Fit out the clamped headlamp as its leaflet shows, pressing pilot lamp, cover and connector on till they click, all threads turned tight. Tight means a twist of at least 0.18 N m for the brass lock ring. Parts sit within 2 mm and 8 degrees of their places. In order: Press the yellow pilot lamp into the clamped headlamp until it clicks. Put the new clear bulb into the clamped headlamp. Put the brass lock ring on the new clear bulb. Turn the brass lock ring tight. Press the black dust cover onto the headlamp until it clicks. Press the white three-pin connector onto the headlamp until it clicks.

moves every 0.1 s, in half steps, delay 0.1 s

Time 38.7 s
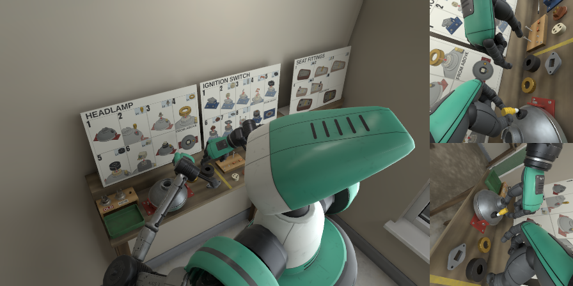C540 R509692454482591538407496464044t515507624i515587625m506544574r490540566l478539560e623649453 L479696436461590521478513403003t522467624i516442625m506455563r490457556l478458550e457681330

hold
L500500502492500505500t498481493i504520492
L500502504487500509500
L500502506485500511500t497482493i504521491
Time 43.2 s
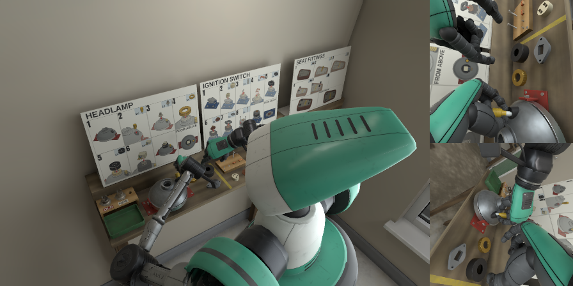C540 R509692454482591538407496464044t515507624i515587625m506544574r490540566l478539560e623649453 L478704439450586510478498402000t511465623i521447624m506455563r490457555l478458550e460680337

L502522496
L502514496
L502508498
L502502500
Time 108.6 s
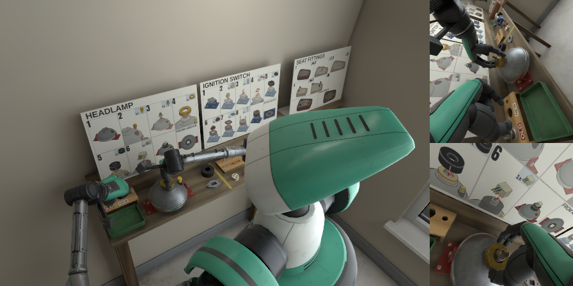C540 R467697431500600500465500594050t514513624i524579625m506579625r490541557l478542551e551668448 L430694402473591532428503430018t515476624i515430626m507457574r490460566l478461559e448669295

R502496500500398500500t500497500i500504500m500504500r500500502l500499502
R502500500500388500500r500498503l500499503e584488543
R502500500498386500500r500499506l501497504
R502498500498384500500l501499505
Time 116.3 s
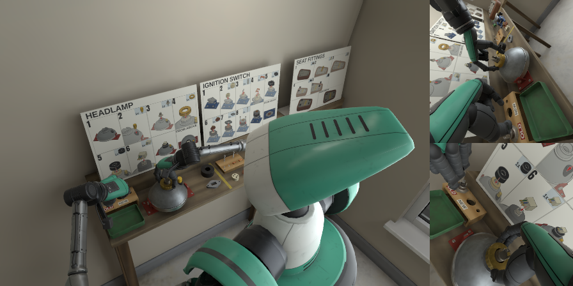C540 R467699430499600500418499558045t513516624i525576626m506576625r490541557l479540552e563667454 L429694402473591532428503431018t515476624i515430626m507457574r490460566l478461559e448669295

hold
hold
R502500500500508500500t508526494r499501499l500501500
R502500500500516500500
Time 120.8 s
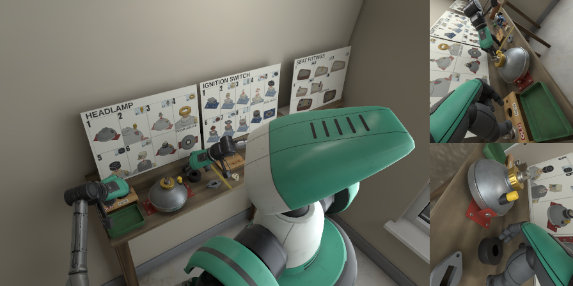C540 R493716462491590542402500479072t515503624i524590626m507590626r490541566l479539559e604660459 L430694402473591532428503430018t515476624i515430626m507457574r490460566l478461559e448669295

R500518500
R500512500
hold
hold
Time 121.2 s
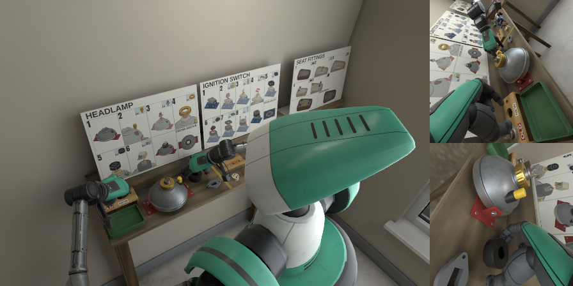C540 R493719462491590542402500479072t515503624i524590626m507590626r490541566l479539559e604661458 L430694402473591532428503430018t515476624i515430626m507457574r490460566l478461559e448669295

hold
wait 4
R500474500
R500454500
R496456496
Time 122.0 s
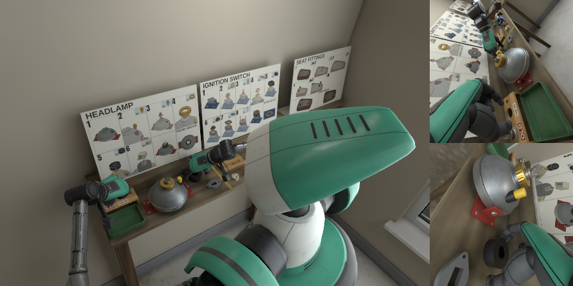C540 R493716462491590542402500479072t515503624i524590626m507590626r490541566l479539559e604660459 L430694402473591532428503430018t515476624i515430626m507457574r490460566l478461559e448669295

R491480493498498500500
R492506495
R496524500
R500532500
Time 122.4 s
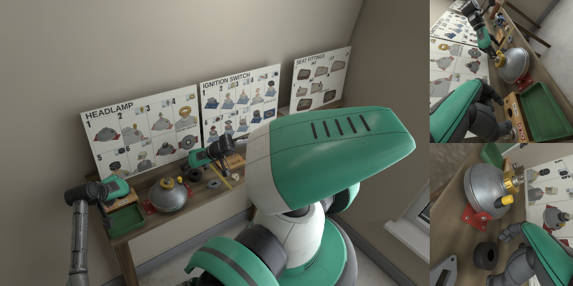C540 R492713461490591541403499478072t515503624i524590626m507590626r490541566l479539559e603660459 L429694402473591532428503430018t515476624i515430626m507457574r490460566l478461559e448669295

R502528500
R502520498
R500510500
hold
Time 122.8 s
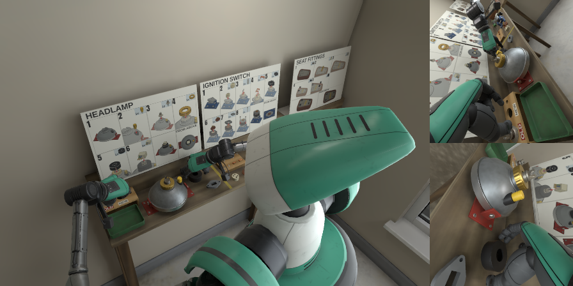C540 R492718461490591541403499478072t515503624i524590626m507590626r490541566l479539559e603662458 L430694402473591532428503430018t515476624i515430626m507457574r490460566l478461559e448669295

hold
hold
R500502498t500505500i500496500m500495500
R500504498
R502504500t500505500i500496500m500495500
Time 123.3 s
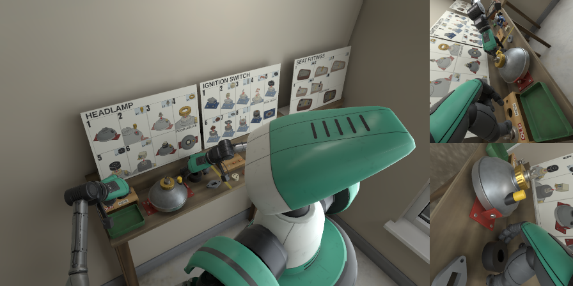C540 R492719461490591541403499478068t515505624i524588626m507588626r490541566l479539559e603662458 L430694402473591532428503430018t515476624i515430626m507457574r490460566l478461559e448669295

Rt500505500i500496500m500495500
Rt500505500i500496500m500495500
Rt500505500i500496500m500495500
Rt500504500i500496500m500494500
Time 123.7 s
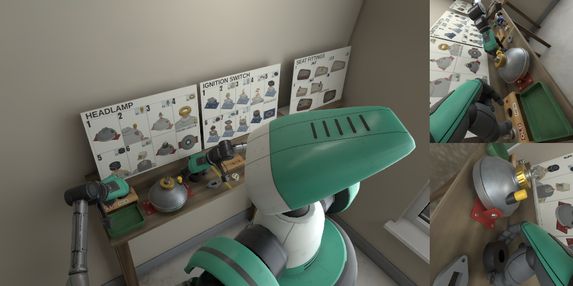C540 R492719461490591541403499478056t515511624i523583626m507582626r490541566l479539559e603662458 L430694402473591532428503430018t515476624i515430626m507457574r490460566l478461559e448669295

R500496500t500499500i500495500m500499500
R498474498m500500499
R496446496500502500500t500502500i500500499m500498499
R487418483500506500500t501517498i500495499m500491498r500500499l500500499
R475406468500512500500t502531494i499488498m499485496r500500497l501500497e463480511
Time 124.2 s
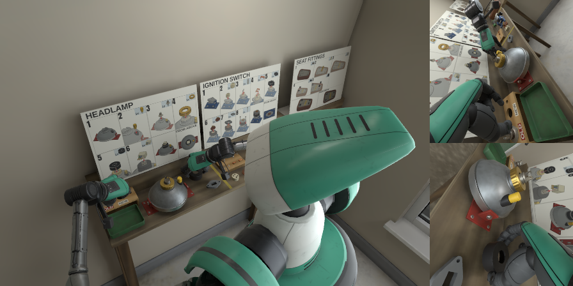C540 R491712460490591541402499479056t515510624i524580625m507581625r490541566l479539559e602660459 L430694402473591532428503430018t515476624i515430626m507457574r490460566l478461559e448669295

R464400455500518500500t503539490i499482497m499481494
R458402451500522500500t503537491r500500497
R451408442500522500500t503538490i498481497m500479494r500500497l501501497
R447418436502522500500
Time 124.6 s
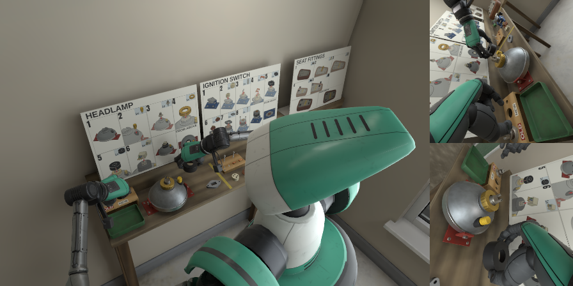C540 R484693452495591542400499491052t515513624i524579625m506580625r490540562l479539556e588657461 L430694402473591532428503430018t515476624i515430626m507457574r490460566l478461559e448669295

R440444425502524500500r500500497e379488490
R435468417500524500500r500501497l500500498
R440490425500520500500
R451506440500516500500
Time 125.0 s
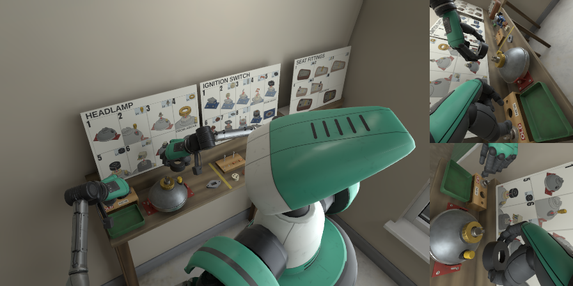C540 R472683436502591542400499507052t515513624i524579625m506579625r490541559l479540553e564656458 L430694402473591532428503430018t515476624i515430626m507457574r490460566l478461559e448669295

R471524464502510500500r500501498l500501498
R486538481
R498540494
R500536498r499501499l500501499
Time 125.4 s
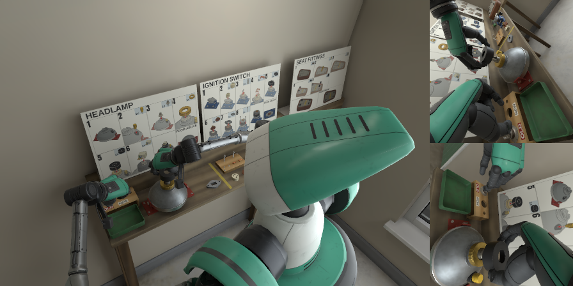C540 R467687430505590542401499514052t515513624i524579625m506579625r490542557l479541552e558658455 L429694402473591532428503430018t515476624i515430626m507457574r490460566l478461559e448669295

R500522500
R500514500
hold
hold
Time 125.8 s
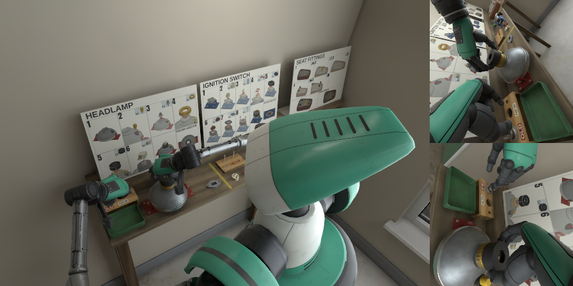C540 R467692430505590542401499513052t515513624i524579625m506579625r490543556l478542551e558660454 L429694402473591532428503430018t515476624i515430626m507457574r490460566l478461559e448669295

hold
R500504500498500498500
R498510500
R498516500498500498500
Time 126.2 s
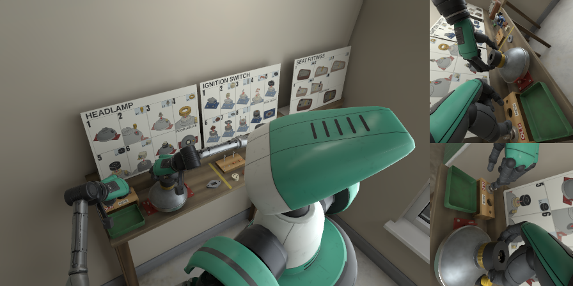C540 R467694430506591541401500513052t515513624i524579625m506579625r490543556l478542551e558661454 L430694402473591532428503430018t515476624i515430626m507457574r490460566l478461559e448669295

R498518500
R500518500
R500518500
R500518500
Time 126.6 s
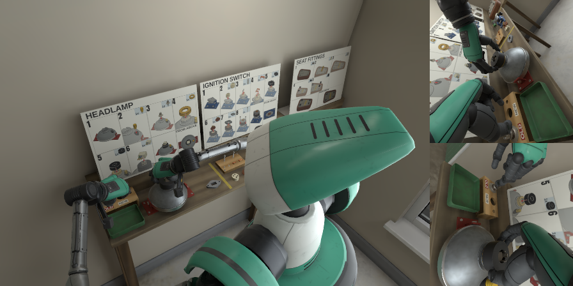C540 R466697430506591541401501513052t515513624i524579625m506579625r490543556l478542551e559663454 L430694402473591532428503430018t515476624i515430626m507457574r490460566l478461559e448669295

R500518500
R502516500e502500502
R502516500
R502520500
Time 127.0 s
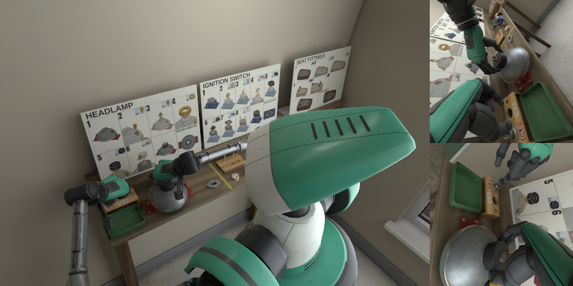C540 R466699430505591541401500513051t514513624i523579625m506579625r490543556l478542551e559663454 L430694402473591532428503430018t515476624i515430626m507457574r490460566l478461559e448669295

R502522502
R502524502
R502526502
R502526502
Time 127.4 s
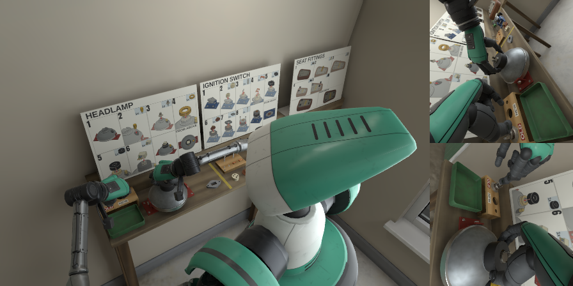C540 R466700429505591542401499514051t512513624i523579625m506579625r490543556l478542551e559663454 L430694401473591532428503430018t515476624i515430626m507457574r490460566l478461559e448669295

hold
hold
R502516504
R502506504
R502500504
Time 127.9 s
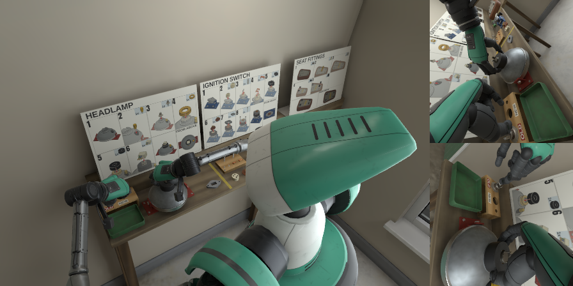C540 R466700429505591542401499514051t512513624i523578625m506579625r490543556l478542551e559663454 L430694401473591532428503430018t515476624i515430626m507457574r490460566l478461559e448670295

R502496502
R502496502
hold
Rt503539490m499480495
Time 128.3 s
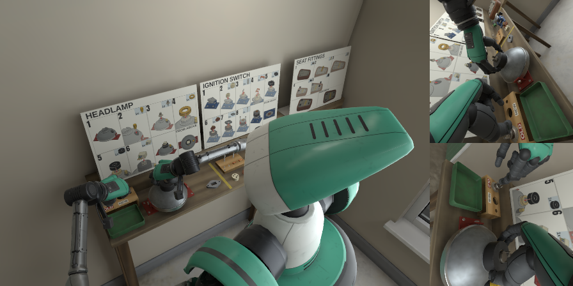C540 R466699430506591541401500513052t514513624i524579625m507579625r490543556l478542551e559663454 L429694402473591532428503430018t515476624i515430626m507457574r490460566l478461559e448670295

hold
hold
R500496500
R500494500
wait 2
R502496500t500520497i499491499m500490498
R502498500t499500500i500500501m500499500
R500500500t500499500i500501500m500501500
R500498500t500499500i500501500m500501500
R502484500t500499500i500502500m500502500
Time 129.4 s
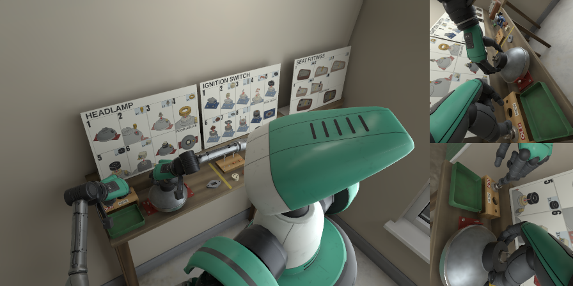C540 R466699430506591541401500513056t514510624i524581625m507581626r490543556l478542551e559663454 L429694402473591532428503430018t515476624i515430626m507457574r490460566l478461559e448669295

R504466502t500498500i500503500m500503500
R513444507498502500500t500493500i499508500m500508500r500499502l500499503
R527434516t500495500m500506500r500498506
R561452537498502500500t500498500i500503500m500502500l501498506e561476529
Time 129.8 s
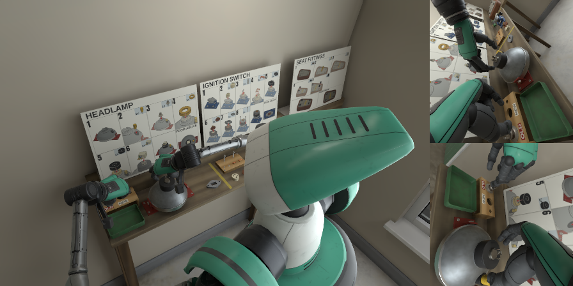C540 R469689431506591540401500514068t514505625i524588626m507588626r490541558l478541553e560659455 L429694402473591532428503430018t515476624i515430626m507457574r490460566l478461559e448669295

R595480558498504500500r500499503e605484535
R616498573t501502500r500500502l500500503e637488533
R620504572498504500500r500500502l500500502e648486520
R620506570l500500502e653480505
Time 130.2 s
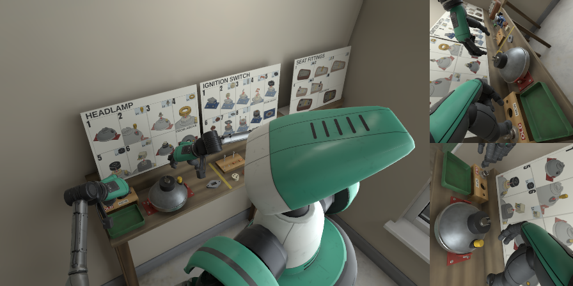C540 R490687444506592540401499516066t515506624i524587626m507587626r490541563l478540557e585656461 L430694402473591532428503430018t515476624i515430626m507457574r490460566l478461559e448669295

R618506571498504498500r500500502e658468491
R618504573498504498500r500500502
R618504573498504498500l501500501
R620504570498504500500
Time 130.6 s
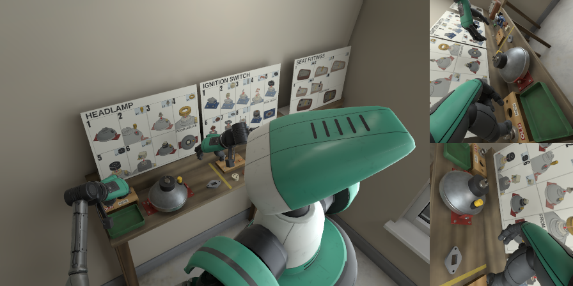C540 R514688458507592538402500518066t515507624i524587626m507587626r490541565l478539559e617648456 L429694402473591532428503430018t515476624i515430626m507457574r490460566l478461559e448669295

R618504571498504500500r500500501
R618504573498504500500
R618504573498504500500e600440403
R618504573498504500500
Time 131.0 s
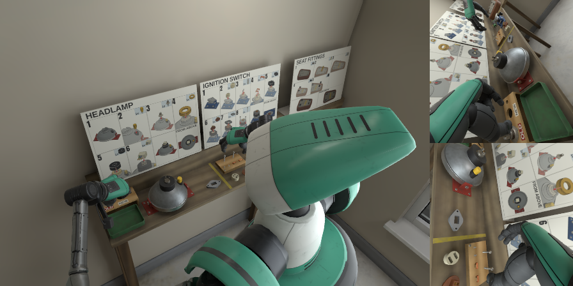C540 R535689471507592538402499520066t515507624i524587626m507587626r490540566l479539559e636638444 L430694402473591532428503430018t515476624i515430626m507457574r490460566l478461559e448669295

R616502573498504500500
R618504573498504500500
R618504573498504500500e533474433
R618510573498504500500e524490448
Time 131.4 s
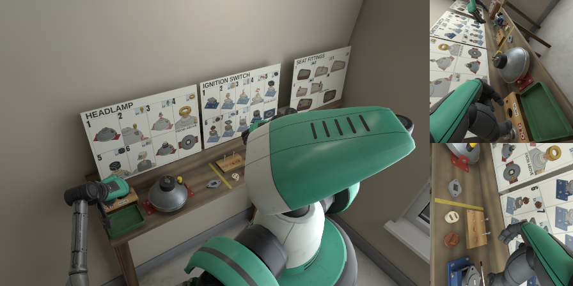C540 R561690487508593536403499523065t515507624i524587626m507587626r490540566l479539559e651627422 L430694402473591532428503430018t515476624i515430626m507457574r490460566l478461559e448669295

R614516571498504500500e519506462
R612532569
R610544567498502500500
R604558564498504500500
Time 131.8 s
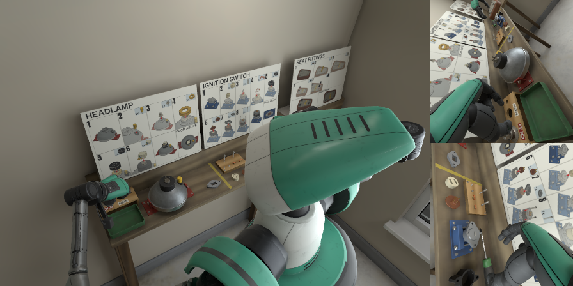C540 R584695501508593535403499525065t515507624i524587626m507587626r490540566l479539559e655629417 L430694402473591532428503430018t515476624i515430626m507457574r490460566l478461559e448669295

R595562558
R580558548500502498500
R565546539500502498500
R544532526
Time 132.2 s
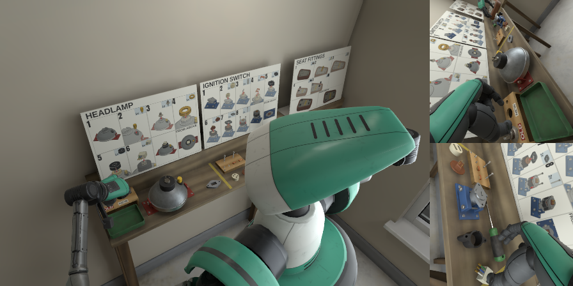C540 R601707511508594533404499527065t515507624i524587626m507587626r490540566l479539559e655636419 L430694402473591532428503430018t515476624i515430626m507457574r490460566l478461559e448669295

R530520518500502500500
R517510509
R508504505
R504502502
